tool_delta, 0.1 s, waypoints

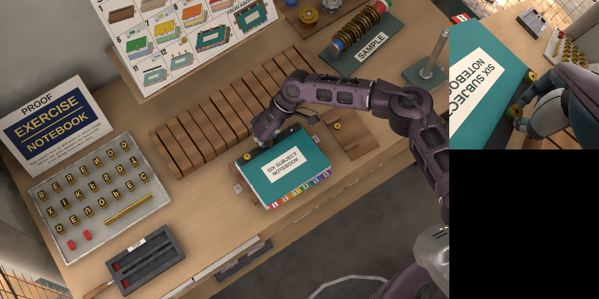R -6 1327 562, 0 100 0, -83 -1 -55, 2, tips 8 28 103, 15 49 105, 5 38 58, -8 33 53, -18 34 48. Base. Camera 1413, -8 92 38, 100 9 0

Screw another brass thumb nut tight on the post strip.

R501499500500500501510t506493501i499506500m500500499r500500499l500500500 B500500500
